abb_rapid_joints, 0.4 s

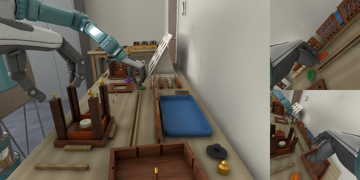R joints 62 78 -63 124 94 -37 2, 423 -206 1058, 2 36 -93, 74 62 26, 47, tips 15 16 124, 24 78 126, 6 78 126. L joints 75 61 -98 103 27 -49 71, 528 326 891, 9 9 -99, -100 0 -9, 1, tips 15 -38 124, 24 -53 126, 7 -55 125. Torso joints 356. Base. Camera 590 -494 1153, -9 94 -34, 100 8 -5
T_ROB_R: MoveAbsJ [62.2,77.5,-63.1,124.5,94.5,-36.6,1.8], vmax, fine, tool0;
T_ROB_R: g_MoveTo 46.8;
T_ROB_R: Set_thumb [14.9,16.2,124.1];
T_ROB_R: Set_index [24.0,78.0,125.6];
T_ROB_R: Set_middle [6.3,78.0,125.6];
T_ROB_L: MoveAbsJ [74.7,60.7,-98.3,103.4,27.1,-48.7,71.4], vmax, fine, tool0;
T_ROB_L: g_MoveTo 1.0;
T_ROB_L: Set_thumb [14.5,-38.0,124.4];
T_ROB_L: Set_index [24.0,-53.3,125.7];
T_ROB_L: Set_middle [6.9,-54.8,125.5];
Set_torso [355.7];
Set_base [0.0,0.0,0.0];

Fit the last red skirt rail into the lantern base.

T_ROB_R: MoveAbsJ [62.2,77.6,-63.1,124.5,94.4,-36.6,1.8], vmax, fine, tool0;
T_ROB_R: g_MoveTo 47.3;
T_ROB_R: Set_thumb [15.0,15.9,124.1];
T_ROB_R: Set_index [24.0,78.5,125.5];
T_ROB_R: Set_middle [6.3,78.5,125.6];
T_ROB_L: MoveAbsJ [75.6,62.0,-98.9,105.4,28.3,-46.0,67.2], vmax, fine, tool0;
T_ROB_L: g_MoveTo 0.0;
T_ROB_L: Set_thumb [15.9,-51.2,119.9];
T_ROB_L: Set_index [22.2,-46.0,122.9];
T_ROB_L: Set_middle [5.6,-48.6,122.0];
Set_base [-0.1,0.2,0.0];
